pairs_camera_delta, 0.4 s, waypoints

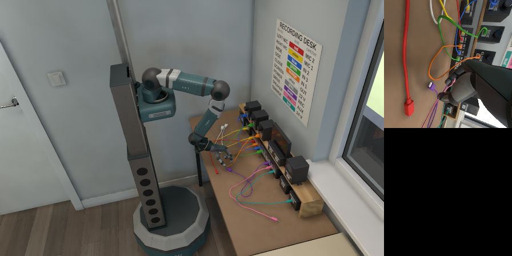R 206 200 1649, 48 86 -18, 84 -39 38, 16, tips 15 25 125, 16 68 125, 7 44 74. Base. Camera 1219, -9 -79 -60

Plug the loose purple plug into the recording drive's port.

position x=+11 y=+36 z=+15 rotation rx=-0.1 ry=+0.8 rz=+0.6 grip=-1 thumb thumb_x=+0 thumb_y=+0 thumb_z=+0 index index_x=+0 index_y=-1 index_z=+0 middle middle_x=+0 middle_y=+0 middle_z=+0 | base forward=+0 left=+0 turn_left=+0.0
